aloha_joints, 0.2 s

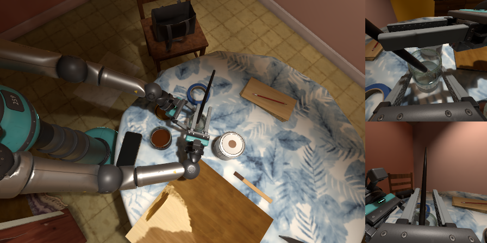R joints 25 21 16 56 -74 68 -91, 565 -250 917, 73 68 6, 69 -72 -8, 34. L joints 52 -17 -63 31 -107 22 -39, 534 -265 819, 44 -73 -52, -86 -51 0, 72. Torso joints 239. Camera 341 -410 1563, 19 24 -95, 84 -54 3
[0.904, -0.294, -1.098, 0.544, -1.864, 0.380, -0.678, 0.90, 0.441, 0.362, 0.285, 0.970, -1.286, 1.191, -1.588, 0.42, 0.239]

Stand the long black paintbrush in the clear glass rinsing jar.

[0.904, -0.293, -1.099, 0.546, -1.865, 0.380, -0.676, 0.78, 0.441, 0.362, 0.285, 0.970, -1.286, 1.191, -1.588, 0.43, 0.239]
